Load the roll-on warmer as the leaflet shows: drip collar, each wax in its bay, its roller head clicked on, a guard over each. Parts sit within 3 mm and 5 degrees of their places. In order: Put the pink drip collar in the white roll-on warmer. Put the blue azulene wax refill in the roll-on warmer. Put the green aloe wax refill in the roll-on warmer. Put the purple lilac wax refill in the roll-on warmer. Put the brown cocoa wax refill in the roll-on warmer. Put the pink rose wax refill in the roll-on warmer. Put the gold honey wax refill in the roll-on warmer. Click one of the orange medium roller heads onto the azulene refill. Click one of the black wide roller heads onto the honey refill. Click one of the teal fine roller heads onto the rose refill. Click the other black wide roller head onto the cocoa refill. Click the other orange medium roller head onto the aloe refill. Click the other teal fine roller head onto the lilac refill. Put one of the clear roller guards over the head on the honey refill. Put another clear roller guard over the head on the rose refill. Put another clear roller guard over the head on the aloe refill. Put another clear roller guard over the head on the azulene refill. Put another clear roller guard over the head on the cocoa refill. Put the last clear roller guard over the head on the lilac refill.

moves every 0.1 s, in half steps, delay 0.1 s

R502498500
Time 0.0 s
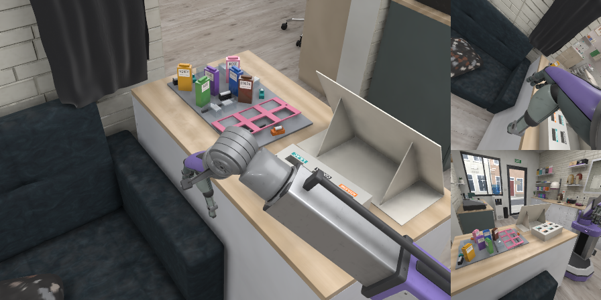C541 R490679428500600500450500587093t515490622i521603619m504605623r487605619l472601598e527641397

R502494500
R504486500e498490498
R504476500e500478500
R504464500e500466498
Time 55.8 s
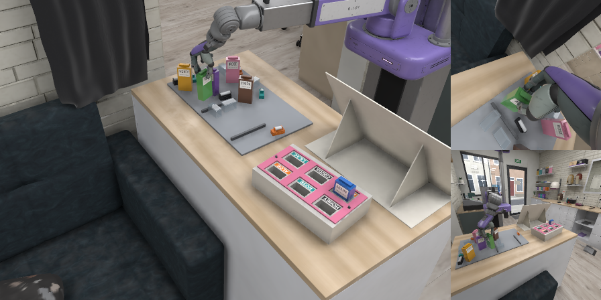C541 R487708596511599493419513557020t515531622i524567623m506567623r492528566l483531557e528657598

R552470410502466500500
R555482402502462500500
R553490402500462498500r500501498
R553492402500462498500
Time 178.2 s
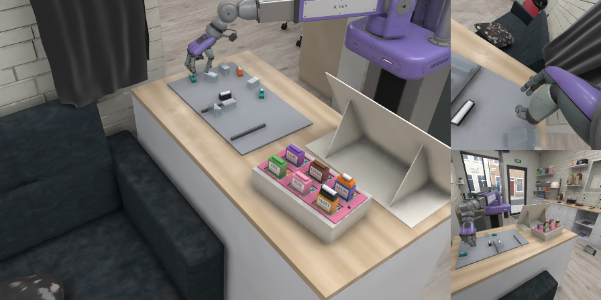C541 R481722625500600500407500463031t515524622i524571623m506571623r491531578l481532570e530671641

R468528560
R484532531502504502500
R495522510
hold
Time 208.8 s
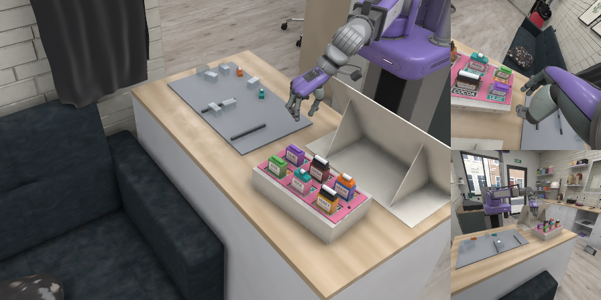C541 R559695522500600500405500468030t515525622i524570623m506570623r492531578l482532570e596648556

R500498504500500500500
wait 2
Rt500499501i500502500
Rt500492502i499510500m499493497
Rt500480502i496522499m499481488
Rt500471500i496527496m499472475
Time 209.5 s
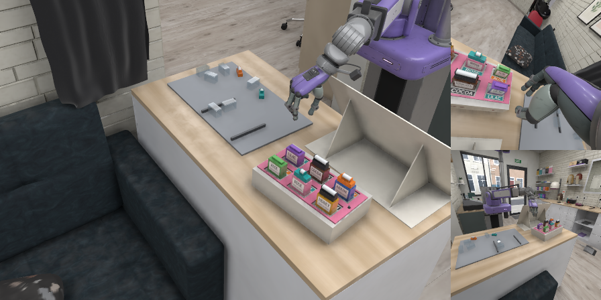C541 R559695523500600500405500469036t515520623i523577623m506565621r492531578l482532570e596648557

Rt500474498i494522495m500477471
Rm501489483
Rm501495492
Rm501497494
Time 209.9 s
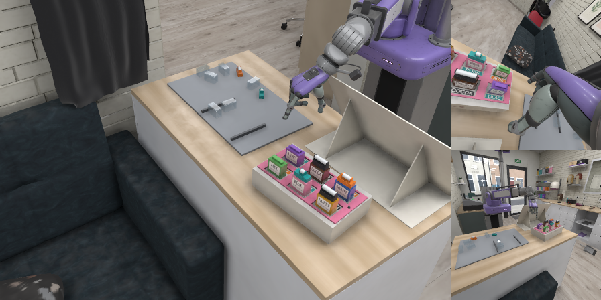C541 R559695523500600500405500469064t515491622i517603619m506539593r492531578l482532570e596648557

Ri499500500
R496490506500502500500
R493476513500506500500
R480476531500514500500
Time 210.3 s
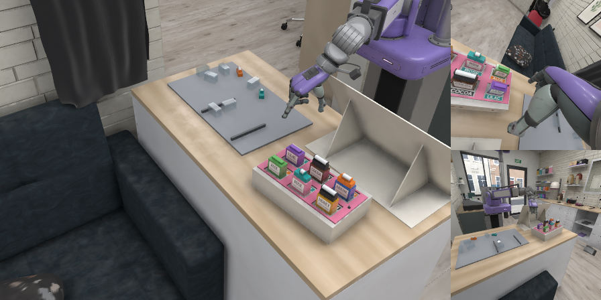C541 R559694523500600500405500469064t515490622i516603618m507536587r492531578l482532570e596648557

R464494559500524500500
R451514580500534500500t500505500i500497501
R446522588500540500500t500508500i500494502
R446524590500540500500t500511500i500492502
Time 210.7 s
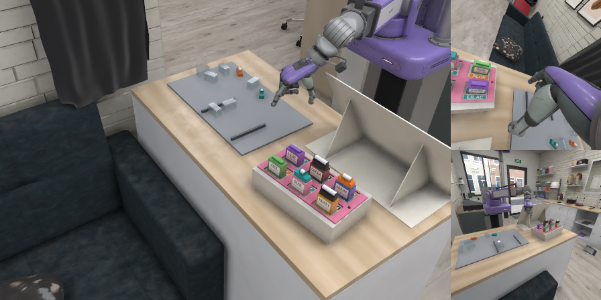C541 R551694535500600500401500488060t515493622i515602619m507536587r492531578l482532570e592647562

R446524594500540502500t500511500i500492502
R449526596502542502500t500511500
R451526596502542500500t500511500i500496501
R451524598502542500500t500509500i499495501
